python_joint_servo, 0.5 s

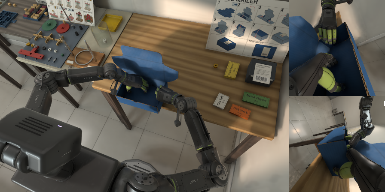R joints 36 41 -44 98 82 -47 -80, 528 -109 915, 58 20 -79, -13 98 16, 4, tips 16 43 124, 21 62 124, 4 62 124, -12 63 120, -27 65 109. L joints 74 33 -91 88 -95 45 162, 516 49 898, 4 3 -100, -35 94 2, 70, tips 15 -4 124, 21 -88 125, 4 -90 125, -12 -90 122, -27 -92 108. Torso joints 467. Base. Camera 50 -325 1866, 40 29 -87, 37 -92 -14
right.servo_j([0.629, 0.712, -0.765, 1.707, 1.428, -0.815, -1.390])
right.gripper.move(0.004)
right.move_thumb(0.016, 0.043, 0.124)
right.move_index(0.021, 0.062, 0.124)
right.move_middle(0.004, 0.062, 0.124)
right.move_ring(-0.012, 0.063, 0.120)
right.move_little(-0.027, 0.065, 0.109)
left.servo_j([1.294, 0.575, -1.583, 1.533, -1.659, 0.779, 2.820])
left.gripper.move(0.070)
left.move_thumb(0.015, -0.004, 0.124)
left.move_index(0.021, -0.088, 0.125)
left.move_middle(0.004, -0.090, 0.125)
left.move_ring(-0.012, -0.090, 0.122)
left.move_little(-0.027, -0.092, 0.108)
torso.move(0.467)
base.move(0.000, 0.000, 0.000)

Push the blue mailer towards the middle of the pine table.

right.servo_j([0.607, 0.701, -0.727, 1.642, 1.624, -0.822, -1.599])
right.gripper.move(0.000)
right.move_thumb(0.016, 0.075, 0.105)
right.move_index(0.021, 0.055, 0.121)
right.move_middle(0.004, 0.058, 0.123)
right.move_ring(-0.012, 0.059, 0.119)
right.move_little(-0.026, 0.062, 0.109)
left.servo_j([1.292, 0.560, -1.598, 1.518, -1.670, 0.792, 2.827])
left.gripper.move(0.073)
left.move_thumb(0.015, -0.005, 0.124)
left.move_index(0.021, -0.096, 0.125)
left.move_middle(0.004, -0.089, 0.125)
left.move_little(-0.028, -0.092, 0.108)
